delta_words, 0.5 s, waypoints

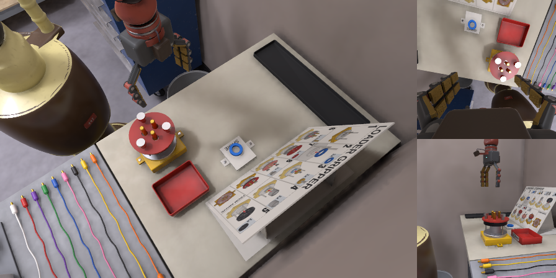R -137 516 382, -1 100 0, -64 0 -76, 132. Base. Camera 784, -5 91 41, 100 5 0

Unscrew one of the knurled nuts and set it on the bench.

R left 6 down 30 near 19 cw 55 close 56 B500501500
